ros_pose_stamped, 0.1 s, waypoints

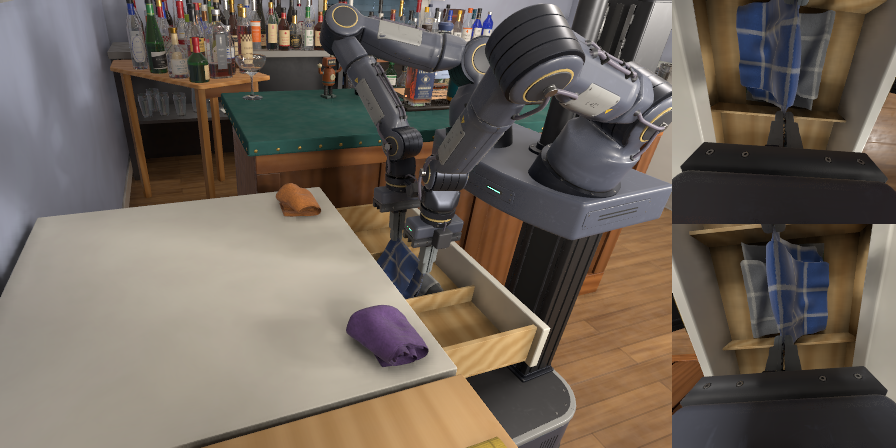R 313 -81 766, 1 10 -99, 100 -6 0, 2. L 323 58 766, 0 -5 -100, -100 7 0, 2. Base. Camera 837 680 1301, -37 -79 -49, -91 41 4
right_pose: {position: {x: 0.3133, y: -0.0806, z: 0.7663}, orientation: {x: -0.728, y: -0.684, z: -0.037, w: 0.036}}
right_gripper: {position: 0.0022}
left_pose: {position: {x: 0.3228, y: 0.0575, z: 0.7661}, orientation: {x: 0.683, y: -0.730, z: 0.018, w: 0.019}}
left_gripper: {position: 0.0016}
base: {forward: 0.0000, left: 0.0000, turn_left: 0.000}

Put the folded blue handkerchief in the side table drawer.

right_pose: {position: {x: 0.2929, y: -0.0797, z: 0.7474}, orientation: {x: -0.728, y: -0.684, z: -0.037, w: 0.036}}
right_gripper: {position: 0.0001}
left_pose: {position: {x: 0.3022, y: 0.0589, z: 0.7470}, orientation: {x: 0.683, y: -0.730, z: 0.018, w: 0.019}}
left_gripper: {position: 0.0000}
base: {forward: -0.0002, left: 0.0000, turn_left: 0.000}
